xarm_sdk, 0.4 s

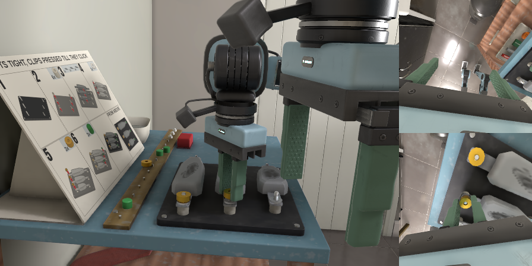R 491 -87 54, -1 0 -100, 37 -93 0, 24. L 492 207 182, 0 0 -100, 0 -100 0, 110. Base. Camera 640 464 303, -16 -95 -25, -99 15 3
right.set_servo_cartesian([491.1, -86.7, 54.0, -180.0, 0.3, 21.8])
right.set_gripper_position(184)
left.set_servo_cartesian([492.2, 207.0, 182.2, 180.0, 0.0, 0.1])
left.set_gripper_position(850)
base.move(0.0, 0.0, 0.0)

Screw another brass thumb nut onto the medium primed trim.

right.set_servo_cartesian([491.1, -86.7, 53.0, -180.2, 0.0, -29.2])
right.set_gripper_position(0)
left.set_servo_cartesian([492.5, 206.9, 182.1, 180.0, 0.0, 0.1])
